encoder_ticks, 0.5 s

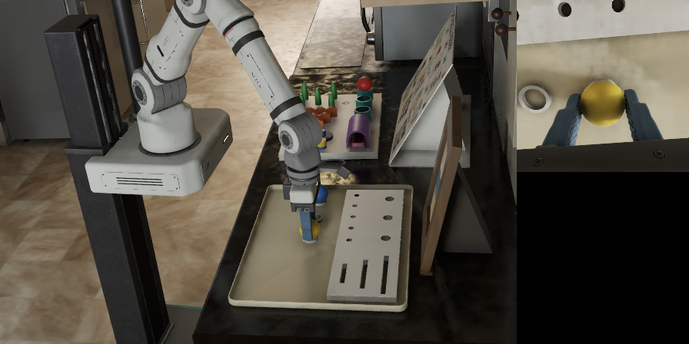R joints 36 38 101 0 41 -41, 501 -323 33, 0 0 -100, 8 -100 0, 42. Torso joints 563. Base. Camera 871 -1664 939, -29 83 -48, 96 27 -11
2460,2481,3197,2047,2517,1585,42,563,0,0,2048

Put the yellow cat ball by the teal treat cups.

2411,2400,3239,2047,2556,1634,32,563,0,0,2048
